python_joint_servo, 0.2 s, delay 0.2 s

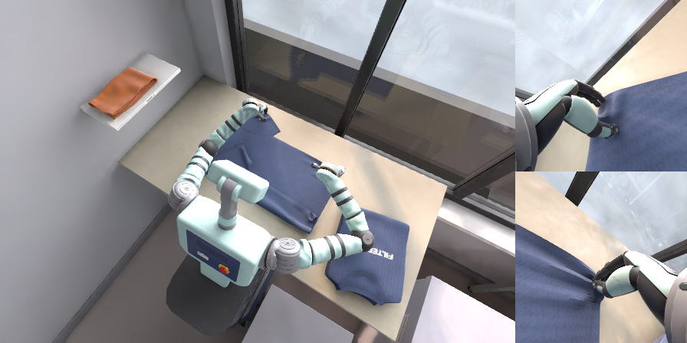R joints 73 68 -39 114 88 -122 120, 607 -271 28, 4 -2 -100, 89 -46 4, 0, tips 14 39 102, 18 45 104, 4 45 104. L joints 81 36 -22 66 60 -95 55, 771 219 14, 4 0 -100, -100 -5 -4, 47, tips 13 -10 104, 18 -69 105, 4 -69 105. Torso joints 88. Base. Camera -29 -250 1151, 38 25 -89, 50 -87 -3
right.servo_j([1.282, 1.184, -0.684, 1.992, 1.528, -2.121, 2.103])
right.gripper.move(0.000)
right.move_thumb(0.014, 0.039, 0.102)
right.move_index(0.018, 0.045, 0.104)
right.move_middle(0.004, 0.045, 0.104)
left.servo_j([1.412, 0.634, -0.377, 1.157, 1.045, -1.651, 0.968])
left.gripper.move(0.047)
left.move_thumb(0.013, -0.010, 0.104)
left.move_index(0.018, -0.069, 0.105)
left.move_middle(0.004, -0.069, 0.105)
torso.move(0.088)
base.move(0.000, 0.000, 0.000)

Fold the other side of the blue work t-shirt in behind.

right.move_thumb(0.015, 0.049, 0.097)
right.move_index(0.017, 0.036, 0.100)
right.move_middle(0.004, 0.041, 0.102)
left.servo_j([1.397, 0.637, -0.376, 1.182, 1.046, -1.661, 0.981])
left.gripper.move(0.000)
left.move_thumb(0.016, -0.051, 0.092)
left.move_index(0.017, -0.041, 0.099)
left.move_middle(0.004, -0.052, 0.101)
